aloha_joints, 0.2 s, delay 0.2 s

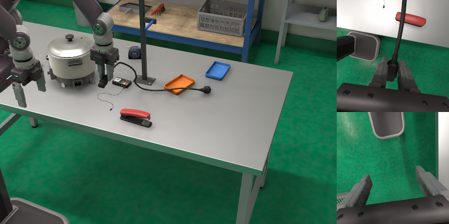R joints -43 11 18 119 0 32 43, 283 24 1131, 0 0 -100, 0 100 0, 94. L joints 12 26 17 103 -6 38 -94, 421 280 1100, -6 5 -100, 100 6 -6, 25. Torso joints 866. Base. Camera 1251 -929 2028, -34 72 -61, 91 43 0
[0.206, 0.448, 0.299, 1.790, -0.104, 0.658, -1.637, 0.26, -0.754, 0.189, 0.322, 2.081, -0.002, 0.550, 0.756, 1.00, 0.866, 0.000, 0.000, 0.000]

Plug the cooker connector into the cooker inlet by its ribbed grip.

[0.206, 0.447, 0.299, 1.791, -0.106, 0.658, -1.635, 0.00, -0.756, 0.189, 0.322, 2.081, -0.001, 0.551, 0.757, 1.00, 0.866, -0.009, 0.001, -0.002]
